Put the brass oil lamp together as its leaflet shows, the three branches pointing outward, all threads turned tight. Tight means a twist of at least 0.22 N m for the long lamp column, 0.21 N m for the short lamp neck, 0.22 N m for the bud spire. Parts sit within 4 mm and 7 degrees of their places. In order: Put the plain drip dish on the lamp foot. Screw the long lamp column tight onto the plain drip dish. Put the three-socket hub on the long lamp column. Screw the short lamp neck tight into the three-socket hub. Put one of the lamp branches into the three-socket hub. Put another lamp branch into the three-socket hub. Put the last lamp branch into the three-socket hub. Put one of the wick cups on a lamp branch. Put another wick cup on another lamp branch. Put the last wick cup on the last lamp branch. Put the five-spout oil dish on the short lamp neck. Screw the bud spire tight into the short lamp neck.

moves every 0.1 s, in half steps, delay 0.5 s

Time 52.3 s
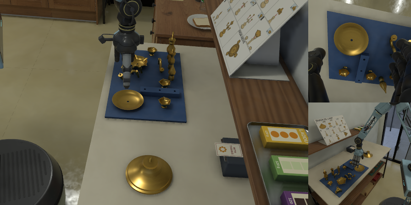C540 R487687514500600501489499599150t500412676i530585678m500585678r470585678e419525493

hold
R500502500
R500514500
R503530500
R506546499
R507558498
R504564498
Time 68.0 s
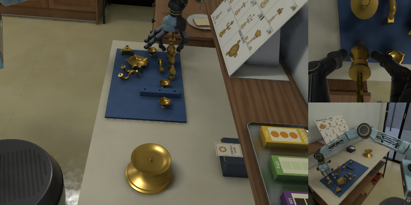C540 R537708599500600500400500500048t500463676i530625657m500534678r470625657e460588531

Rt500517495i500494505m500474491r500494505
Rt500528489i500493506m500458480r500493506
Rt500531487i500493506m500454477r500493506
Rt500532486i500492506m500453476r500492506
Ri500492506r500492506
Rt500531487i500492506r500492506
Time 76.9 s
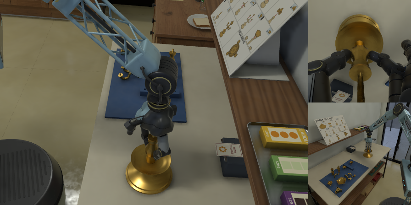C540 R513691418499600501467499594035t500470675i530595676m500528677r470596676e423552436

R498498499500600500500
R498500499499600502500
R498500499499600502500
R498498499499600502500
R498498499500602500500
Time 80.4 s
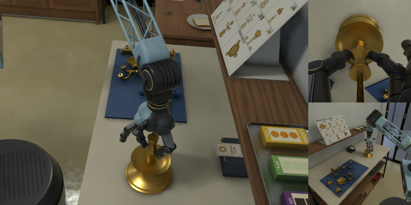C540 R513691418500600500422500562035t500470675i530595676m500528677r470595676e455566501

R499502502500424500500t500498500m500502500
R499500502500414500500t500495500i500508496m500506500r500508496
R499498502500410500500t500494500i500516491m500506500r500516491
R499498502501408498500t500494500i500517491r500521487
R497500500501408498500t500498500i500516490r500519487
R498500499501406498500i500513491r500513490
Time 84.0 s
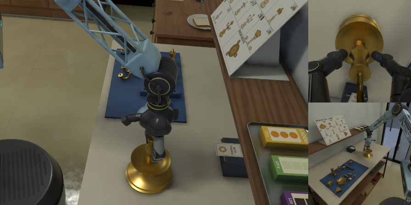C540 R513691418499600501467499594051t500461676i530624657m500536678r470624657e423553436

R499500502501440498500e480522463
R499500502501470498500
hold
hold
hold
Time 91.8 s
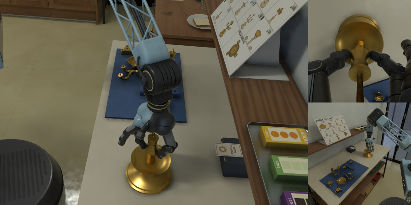C540 R513692418500600500412500548039t500468675i530595676m500530678r470595677e453563498

R498500499501406498500i500513490r500510492
R500500500500404500500i500510492r500507494
R500498497500404500500i500507495
R500500500501406498500i500504497
R500500500501406498500
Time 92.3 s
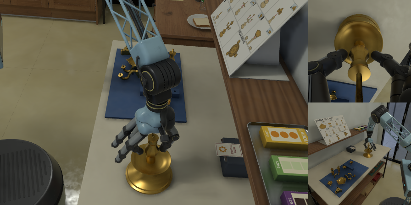C540 R513692418500600500407500462052t500461675i530611667m500536678r470616664e448556488

R500498500501404498500
R500500500501404498500
R501500498501404498500
R501498498498404499500
R502498501498404499500
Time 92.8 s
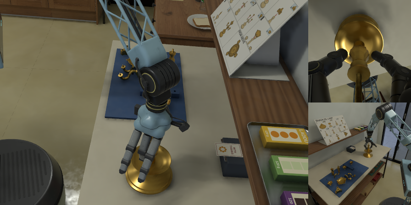C540 R513692418501600500463500407051t500462676i530624657m500536678r470624657e444552479

R499500502501402498500
R500500500503400500500
R501500498500400500500
R502500501500400500500
R502500501501400498500
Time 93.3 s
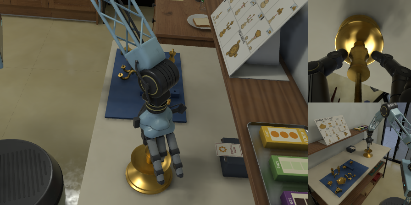C540 R513692418502600500558499418051t500462676i530625657m500536678r470624657e437549466

R500500500501400498500
R500500500501400498500
R500500503500400500500
R500500500500402500500
R502500501501402498500
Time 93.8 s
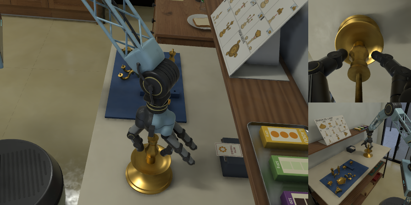C540 R513692418501600501599499489051t500462676i530625657m500536678r470624657e433549456

R499498502501400498500
R499498502500400497500
R499500502498400499500
R499500502500400500500
R500500500500402500500
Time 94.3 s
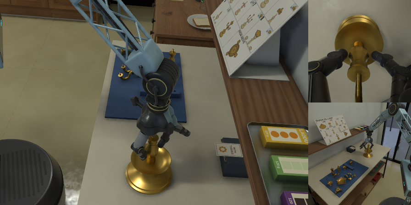C540 R514692418500600502560499580051t500462676i530625657m500536678r470624657e427551443

R500500500501404498500
R499500502501404498500
R499500502500404500500
R500500500500406500500
R500500500501418498500e480520463
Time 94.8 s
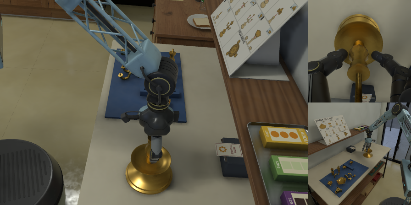C540 R513692418499600501480499598051t500462676i530625657m500536678r470624657e423553435

R498500499501434498500
R498500499500462497500
R500500503500486500500
hold
hold
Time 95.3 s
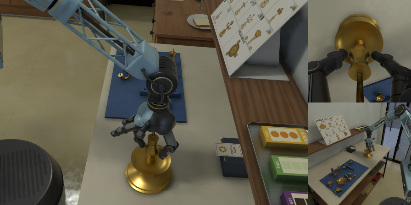C540 R513692418499600500411499545051t500462676i530625657m500536678r470624657e419558426

hold
hold
R498500499t500504500m500497500
R497500498t500505500m500496500
Rt500505500m500496500
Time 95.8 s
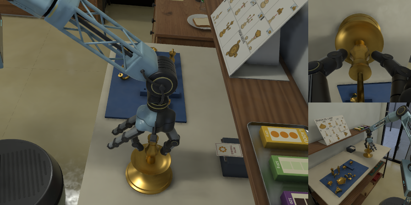C540 R513692418500600500401500514051t500462676i530625657m500536678r470624657e416560422

Rt500505500m500496500
Rt500505500m500496500
Rt500501500m500496501
Rt500499500m500496501
R499500502500502500500m500495500
Rt500508498i500499501m500491497r500499501
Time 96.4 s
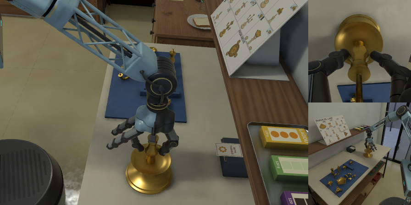C540 R513692418500600500401500515044t500466676i530625657m500533678r470624657e416560421

R500500500500504500500t500521494i500495504m500474490r500494505
R500500500500528500500t500532488i500493506m500459480r500493506
R500498500500556500500t500533486i500493506m500455477r500492506
R500498500500576500500t500533486i500492506m500454476r500492506
R500498500499590502500i500492506r500492506
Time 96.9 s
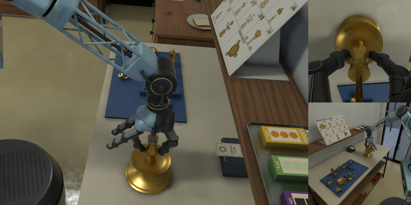C540 R513692418500600500401500515039t500466676i530625657m500529679r470624657e416560421

R500498500499596502500i500492506r500492505
R500498500499596502500i500492505r500492505
R500498500500596500500i500492505r500492505
R500498500500598500500i500493504r500492505e514486532
R500498500500598500500i500493504r500492505
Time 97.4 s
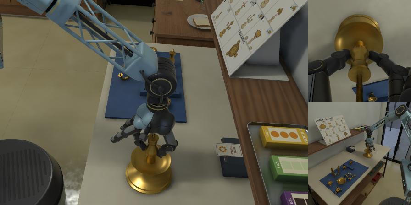C540 R513692418500600501413500549034t500470675i530617664m500527678r470616664e418558425

R500498500500598503500
R500498500500600503500i500495502r500496502
R498498499499600502500
R498498499499600502500i500497501
R498498499499598502500i500496502r500498500
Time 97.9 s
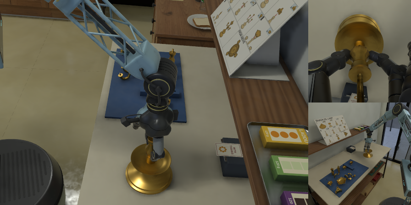C540 R513692418500600501485499599034t500470675i530605671m500527678r470604672e423553435

R500498497500598500500
R500498497500600500500r500498501
R498498499499600502500
R498498499500600503500
R498498499500600503500
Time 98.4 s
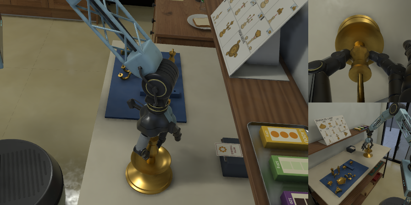C540 R513692418500600502577498564034t500470675i530598675m500527678r470597675e429550447

R497498498499598502500
R497498498499598502500
R497498498500600503500
R497498498500600503500
R497498498500600503500
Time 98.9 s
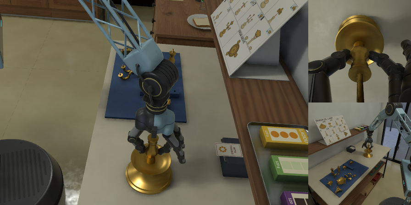C540 R513692418502600502599499486034t500470675i530595677m500527678r470595676e433549456

R497498498500598503500
R497498498500596503500
R496498499500594500500
R496498499500594500500
R496498499502596501500
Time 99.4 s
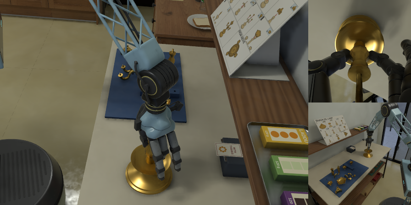C540 R513692418502600501540500408034t500470675i530595677m500527677r470595677e440550471

R498498499502596501500
R498498499502594501500
R497498500502594501500
R498498499502596501500
R498498499499592502500
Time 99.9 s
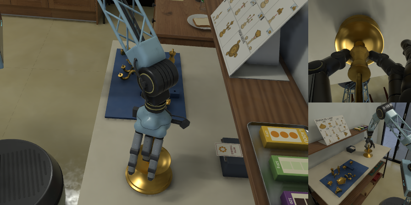C540 R513692418502600500461500408034t500470675i530595677m500527677r470595677e444552480

R497498500499586502500
R497498500500574500500
R498498499500562500500
R498498499500548500500
R498498499500536500500
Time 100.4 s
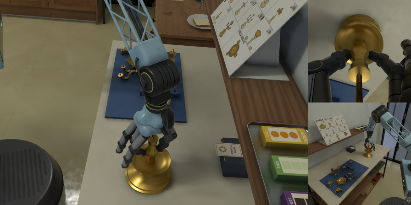C540 R513692418500600500404500473034t500470675i530595677m500527677r470595677e449558491

R497498500500526500500
R497498500500522500500
R499498502500518500500
R500498500500514500500
R500498500500510500500
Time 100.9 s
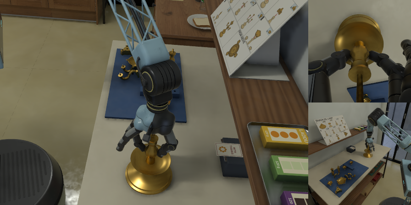C540 R513692418500600500407500536034t500470675i530595677m500527677r470595677e453563497

hold
hold
hold
hold
R500496500
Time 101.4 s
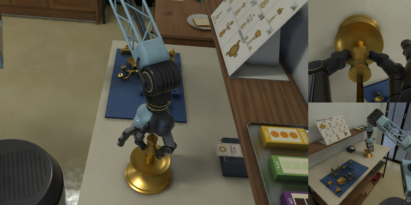C540 R513692418499600500415499552034t500470675i530595677m500527677r470595677e454565499

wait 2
Rt500523492m500466485
Rt500507498m500489497
Rt500499500m500500501
Rm500501500
Rt500499500
R500496500m500500499
R500484500t500497499m500502499
R500470500t500492500i500511494m500507500r500511494
R500460500t500488500i500517491m500511500r500517491
R499458502t500488500i500521487m500512500r500517490
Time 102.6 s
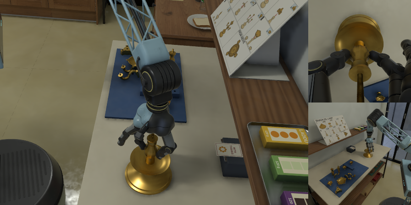C540 R513692418499600500415499553038t500468676i530595677m500530679r470595677e454565499

R502456501t500490500i500516489m500510500r500516489
R500454500i500514490r500512491
R500450500i500509493r500511491
R499450504i500506495r500507494
R495460531500494500500
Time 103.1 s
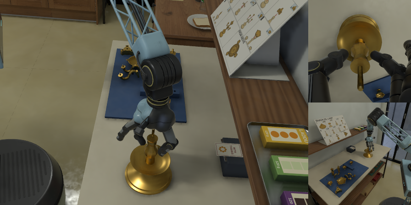C540 R513685418500600500416500554055t500460676i530607670m500538678r470607670e452561500

R488478563500488500500
R483498594500484500500i500501499
R480512612500480500500
R478518618500480500500
R478518618500480503500
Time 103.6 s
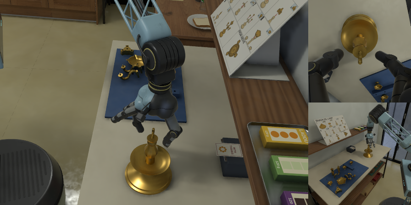C540 R513673419500600500415500553070t500452675i530623658m500545678r470623658e447554503

R478518618500478503500
R481520617500478500500
R478520618500478500500
R478518618502480501500
R478518618502480501500
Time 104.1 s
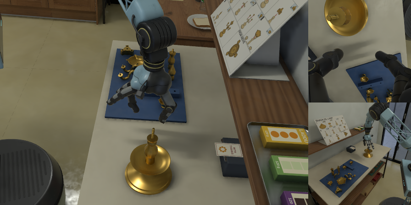C540 R509673443501600500408501540070t500452675i530624657m500545678r470624657e440546516

R480518619500478500500
R480518619500478500500
R478520618500480503500
R479520616500480503500
R478518618500478500500
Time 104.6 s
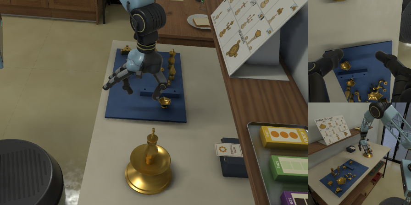C540 R503679474500600500402500521070t500452675i530624657m500545678r470624657e430540532

R478518618501478498500
R478518618502478501500
R479520616502480501500
R481520617500480500500
R479518616500478500500
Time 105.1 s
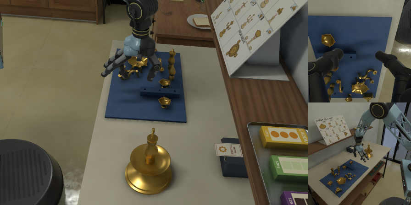C540 R497684509500600500400500500070t500452675i530624657m500545678r470624657e419537549

R478518618500478500500
R478520618502480501500
R481520617503480500500
R481518617501478498500
R479518616500478500500
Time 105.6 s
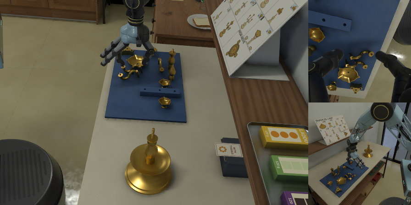C540 R492689541500600499402500480070t500452675i530624657m500545678r470624657e411539562

R478520618500478500500
R480520615503480500500
R482516603503482500500
R483512587500484500500
R488510563500488500500
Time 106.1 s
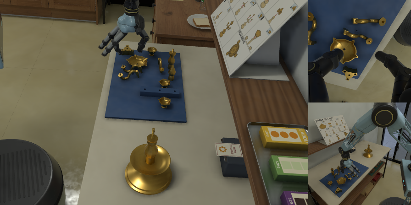C540 R487695572500600499408500461070t500452675i530624657m500545678r470624657e404544575

R493508540501492498500
R498502516
R499500504
hold
hold
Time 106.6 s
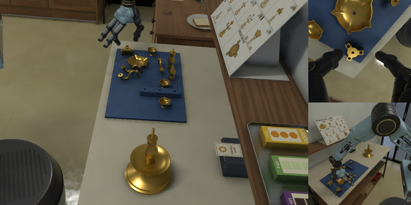C540 R482699600500600499416499446070t500452675i530624657m500545678r470624657e399550585

hold
hold
hold
hold
hold
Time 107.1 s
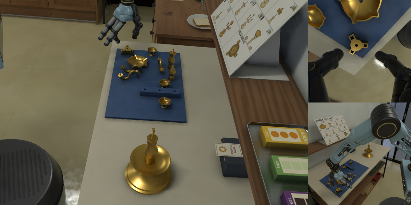C540 R481700603500600500417500444070t500452675i530624657m500545678r470624657e399551585

R502516501
R502534501
R500554503
R499560502502498501500
R499554502
R500540500
R498530499
R500522500
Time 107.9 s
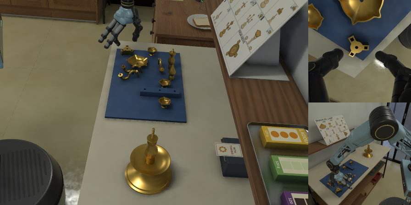C540 R481705604500600499417500444070t500452675i530624657m500545678r470624657e400553586

R500512500
hold
hold
hold
Rt500502500m500498500
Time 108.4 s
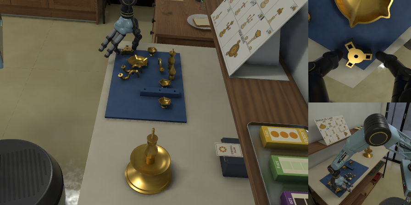C540 R481717604500600500417500444070t500452675i530624657m500545678r470624657e406561589

Rt500505500m500495500
hold
Rt500505500m500495500
Rt500505500m500495500
Rt500505500m500495500
Rt500505500m500495500
Rt500505500m500495500
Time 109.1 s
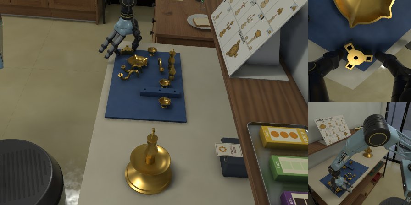C540 R481718604500600500418500443063t500455676i530624657m500542678r470624657e406561589

Rt500505500m500495500
Rt500505500m500501500
Rt500500501m500499500
Rt500511498i500497503m500481495r500497503
Rt500523493i500493506m500462486r500493506
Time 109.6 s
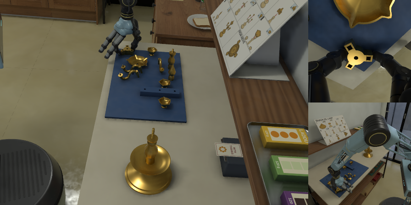C540 R481718604500600500418500443053t500461676i530624657m500537678r470624657e406561589

Rt500532488i500493506m500451478
Ri500492506m500454479r500492506
Rt500533487i500492506m500452478r500492506
Ri500492506r500492506
Ri500492505r500492505
Rt500532488i500492505r500492505
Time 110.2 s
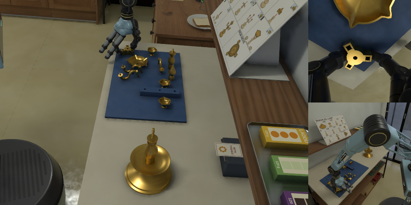C540 R481718604500600500418500443045t500465676i530621661m500533678r470620661e406561589

Ri500492505r500493504
R500486500i500492505r500492504
R501470498i500492504r500493504
R501452496i500495502r500494503
R501442486500498500500i500497501r500495502
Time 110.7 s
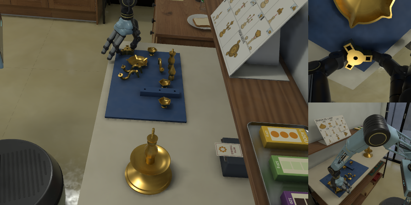C540 R481718604500600500418500443044t500466675i530608670m500533678r470607670e406561589

R508442452500494500500i500496501
R514450416500490500500r500497501
R516454393500488500500
R516456387499486502500
R517456386499486502500
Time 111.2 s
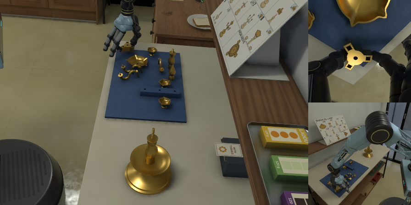C540 R481711603500600500418500443044t500465675i530598675m500533678r470599675e404558588

R520456385500486500500
R518454384500486500500
R517454386499486502500
R516456387499486502500
R518458387500486500500
